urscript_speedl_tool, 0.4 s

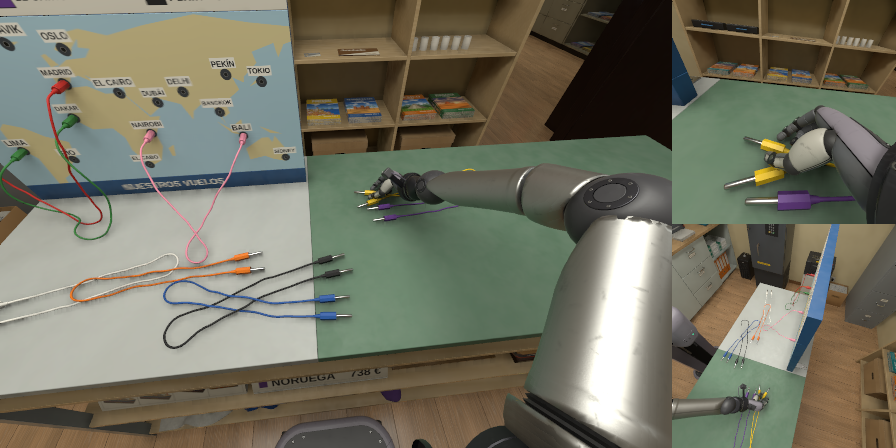R 99 478 535, -65 74 16, 24 0 97, 12, tips 13 22 104, 13 56 106, 5 36 63, -8 34 56. Base. Head -6 49. Camera 490, 0 75 66, 100 0 0

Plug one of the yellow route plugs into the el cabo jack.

speedl(in_tool([0.000, 0.000, 0.000, 0.00, 0.00, 0.00]), a=5)
rq_move(252)
set_thumb([0.001, 0.006, 0.000])
set_index([0.003, -0.013, -0.002])
set_middle([0.000, 0.000, 0.000])
set_ring([0.000, 0.000, 0.000])
set_base([0.000, 0.000, 0.000])
set_head([0.00, 0.00])
